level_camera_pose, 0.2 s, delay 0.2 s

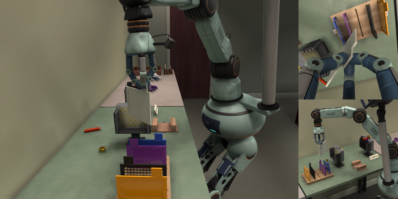R -24 133 563, 4 100 1, -80 3 -60, 2, tips 0 -9 146, 7 6 145, -7 6 145. Base. Camera 1222, -1 31 95, 100 4 0
R494533391504600501420503440002t500500500i500500500m500500500 B500500500

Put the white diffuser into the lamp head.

R486527408503600497402504518000t500512493i488491492m513490491
